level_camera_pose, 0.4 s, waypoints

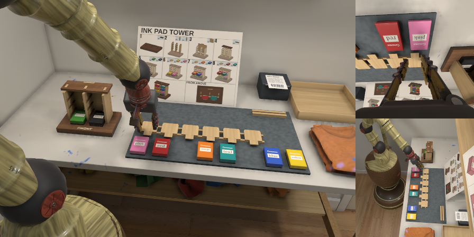R -88 599 806, 5 90 44, -99 0 10, 39. Base. Camera 662, 1 58 82, 100 -3 0
R478650452505590544401500510039 B500500500

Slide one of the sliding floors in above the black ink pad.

R478656452505590544401500510039
